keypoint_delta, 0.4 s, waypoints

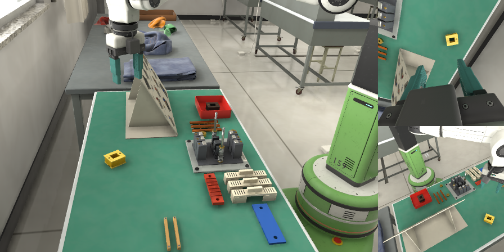R -162 346 891, 0 100 0, -75 0 -67, 61. Base. Camera 639, 2 49 87, 100 -4 0

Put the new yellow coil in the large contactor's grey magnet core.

R500500500 B542488500
